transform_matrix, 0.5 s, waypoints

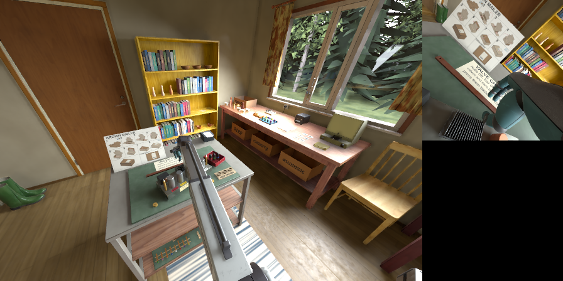R 829 -225 146, 0 -1 -100, 100 -5 0, 32, tips 15 24 122, 24 71 123, 7 71 122, -9 31 78, -18 32 70. Base. Camera 25 114 797, 67 -54 -51, -63 -78 0
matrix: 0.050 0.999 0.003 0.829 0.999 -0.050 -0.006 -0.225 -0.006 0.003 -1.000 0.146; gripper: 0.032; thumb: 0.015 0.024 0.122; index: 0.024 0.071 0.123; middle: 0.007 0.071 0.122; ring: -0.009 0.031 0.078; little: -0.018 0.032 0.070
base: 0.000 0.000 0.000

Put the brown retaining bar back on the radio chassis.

matrix: 0.156 0.988 0.019 0.906 0.988 -0.155 -0.011 -0.180 -0.008 0.021 -1.000 0.095; gripper: 0.034; thumb: 0.015 0.023 0.122; index: 0.023 0.072 0.123; middle: 0.006 0.072 0.123; ring: -0.009 0.031 0.077; little: -0.018 0.032 0.071
